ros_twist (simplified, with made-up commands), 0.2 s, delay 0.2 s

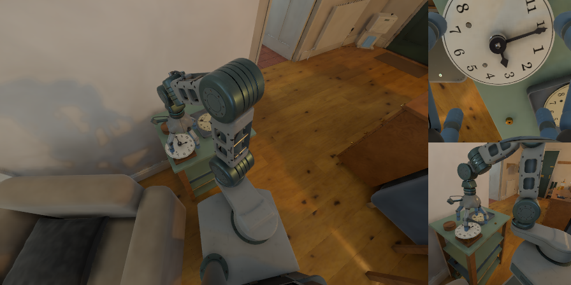R 453 220 126, 0 0 -100, 72 -70 0, 147, tips 0 -82 158, 84 0 158, 0 84 158, -84 0 158. Base. Camera 10 151 713, 55 -10 -83, -17 -98 0

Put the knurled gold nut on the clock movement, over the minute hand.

twist: {linear: {x: 0.019, y: -0.149, z: -0.007}, angular: {x: -0.01, y: -0.01, z: 1.39}}
gripper: {position: 0.117}
thumb: {thumb_x: 0.000, thumb_y: 0.028, thumb_z: 0.000}
index: {index_x: -0.032, index_y: 0.000, index_z: 0.000}
middle: {middle_x: 0.000, middle_y: -0.026, middle_z: 0.000}
ring: {ring_x: 0.030, ring_y: 0.000, ring_z: 0.000}
cmd_vel: {linear: {x: 0.000, y: 0.000}, angular: {z: 0.00}}
